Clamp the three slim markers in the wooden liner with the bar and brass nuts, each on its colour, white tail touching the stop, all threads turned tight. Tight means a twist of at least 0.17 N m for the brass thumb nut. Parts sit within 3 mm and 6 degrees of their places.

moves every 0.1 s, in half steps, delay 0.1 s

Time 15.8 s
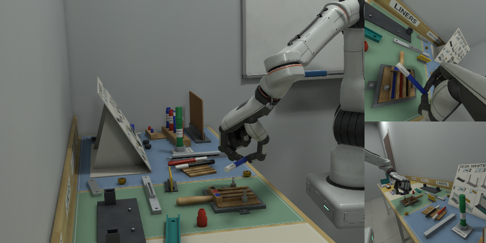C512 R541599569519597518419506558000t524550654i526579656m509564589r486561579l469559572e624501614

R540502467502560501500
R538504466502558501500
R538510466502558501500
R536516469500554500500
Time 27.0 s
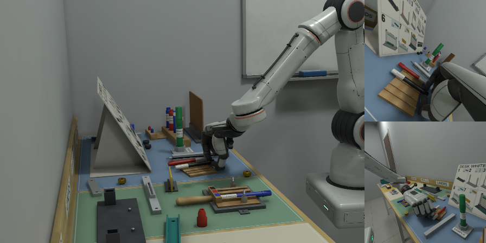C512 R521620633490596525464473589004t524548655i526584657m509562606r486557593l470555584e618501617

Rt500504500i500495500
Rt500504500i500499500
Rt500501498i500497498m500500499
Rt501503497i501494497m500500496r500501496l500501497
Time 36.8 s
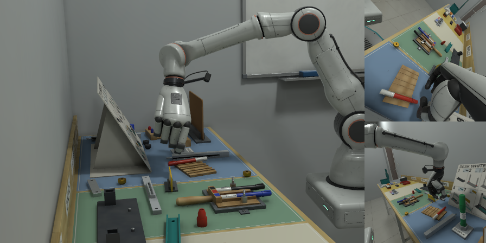C512 R489604626481595524515527405013t524542655i525591656m509561605r486557594l469555585e592510628

R486534518502472501500
R493536510502484501500
R497528505
R502516501
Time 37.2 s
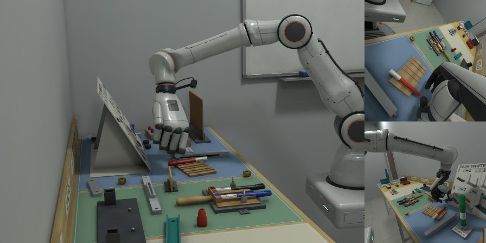C512 R485610630475595519537527411013t524542655i525591656m509561605r486557594l469555585e584515630

R503504499500500500500
hold
R502498501
hold
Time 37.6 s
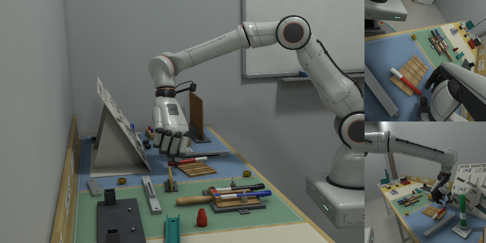C512 R485613630475595519537528411013t524542655i525591656m509561605r486557594l469555585e583515630

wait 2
R502502501
R503506504500502500500
R502508505
R503508504500502500500
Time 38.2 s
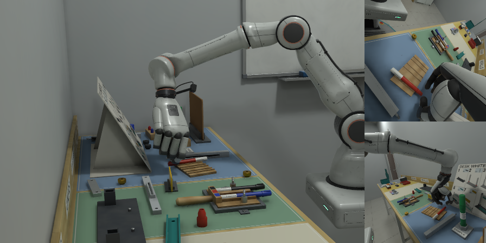C512 R485614631475595519536528411013t524542655i525591656m509561605r486557594l469555585e583515630

R504508505500502500500
R504508505500502500500
R503508504
R501508503
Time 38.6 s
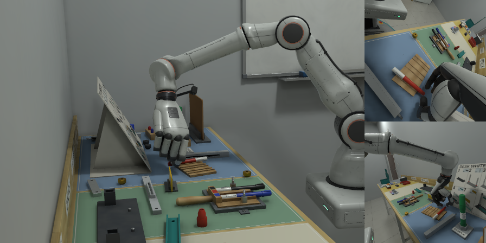C512 R486616632476595520535528411013t524542655i525591656m509561605r486557594l469555585e583516631

R502508501
R502508501
R502508501
R502508501
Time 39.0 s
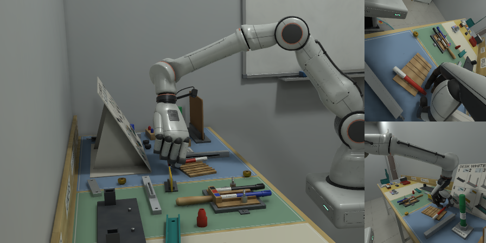C512 R486618632476595520535528410013t524542655i525591656m509561605r486557594l469555585e582516631

R503506499
R503504499
R502502501
R502504501
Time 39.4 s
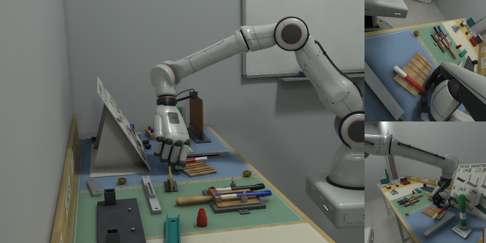C512 R486620632476595520535528411013t524542655i525591656m509561605r486557594l469555585e582516631

R502504501
R502498501
hold
hold
Ri499500501
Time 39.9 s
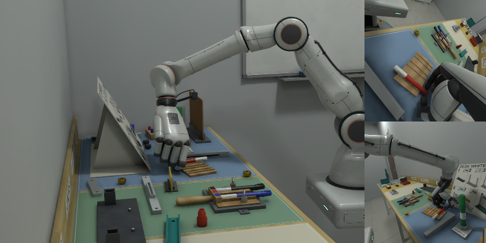C512 R486620632476595520535528410013t524542655i524591657m509561605r486557594l469555585e582516631

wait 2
Ri500499501
Rt500505500i500495500
Ri501494500
Ri501494500
Rt500503500i501494500
Ri500494500
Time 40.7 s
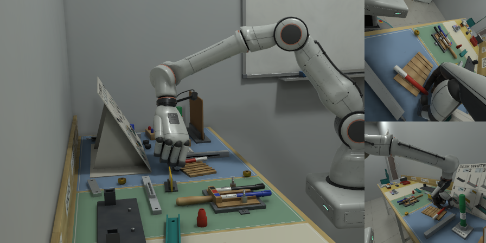C512 R486620632476595520535528410005t524547655i525585657m509561605r486557594l469555585e582516631

Rt500503500i500494500
Rt500504499i500499499
Rt501501499i501497498r500500499
Rt501503497i501495496m500500496r500500496l501501497
